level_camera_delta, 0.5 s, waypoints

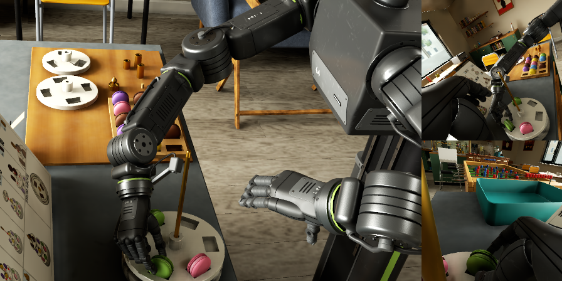R 11 735 676, 52 82 -24, -35 -6 -94, 16, tips 12 17 105, 13 56 106, 6 37 58, -8 35 51, -18 34 46. L 174 506 574, -4 93 36, 78 25 -57, 81, tips 13 10 103, 18 -89 104, 3 -90 105, -11 -90 102, -24 -88 86. Base. Camera 804, 8 57 82, 99 -14 0

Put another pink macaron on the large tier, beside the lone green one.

R500470570504490509512t500494500i500512499m500500504r500499504l500499504 L500500500 B500500500
